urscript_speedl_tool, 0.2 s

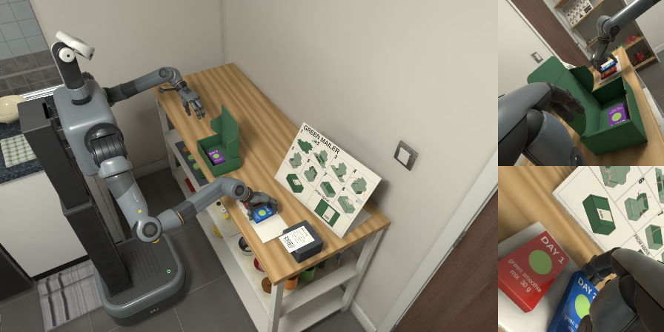R 51 1229 943, 14 97 -18, 86 -2 51, 86, tips 16 -2 123, 28 99 124, 6 101 125, -17 94 121. L -268 1093 1442, 25 94 -24, -69 35 63, 83, tips 17 3 124, 28 -96 124, 6 -96 125, -13 -40 66. Base. Camera 2113, 0 71 70, 100 0 0

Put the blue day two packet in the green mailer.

speedl(in_tool([0.000, 0.000, 0.000, 0.00, 0.00, 0.00]), a=5) # right
rq_move(67) # right
set_thumb([0.000, 0.000, 0.000]) # right
set_index([-0.004, -0.006, 0.000]) # right
set_middle([0.000, 0.000, 0.000]) # right
set_ring([0.000, 0.000, 0.000]) # right
speedl(in_tool([0.000, 0.000, 0.000, 0.00, 0.00, 0.00]), a=5) # left
rq_move(34) # left
set_thumb([0.000, 0.000, 0.000]) # left
set_index([0.000, 0.000, 0.000]) # left
set_middle([0.000, 0.000, 0.000]) # left
set_ring([0.000, 0.000, 0.000]) # left
set_base([0.000, 0.000, 0.00])
